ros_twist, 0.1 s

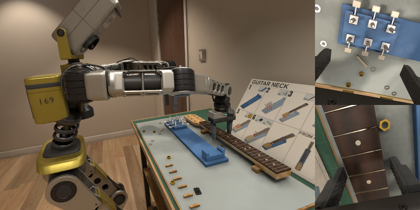R 594 -217 37, -1 0 -100, -99 14 1, 68. L 477 38 144, 0 0 -100, -13 -99 0, 109. Base. Camera 39 -797 402, 38 89 -26, 91 -41 -8

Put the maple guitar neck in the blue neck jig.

right_twist: {linear: {x: 0.000, y: 0.000, z: 0.000}, angular: {x: 0.00, y: 0.00, z: 0.00}}
right_gripper: {position: 0.037}
left_twist: {linear: {x: 0.000, y: 0.000, z: 0.000}, angular: {x: 0.00, y: 0.00, z: 0.00}}
left_gripper: {position: 0.109}
cmd_vel: {linear: {x: 0.000, y: 0.000}, angular: {z: 0.00}}
